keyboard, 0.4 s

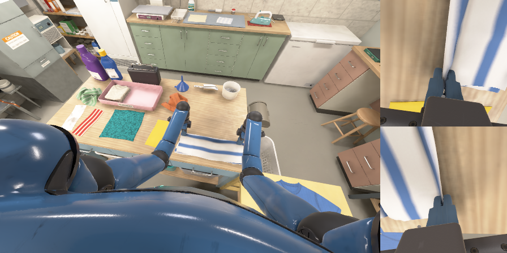R 326 773 355, -9 97 -21, 20 22 95, 2. L -40 773 423, 0 98 -22, -20 -21 -96, 7. Base. Camera 798, 0 85 53, 100 0 0

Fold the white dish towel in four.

R> z15 L> z10
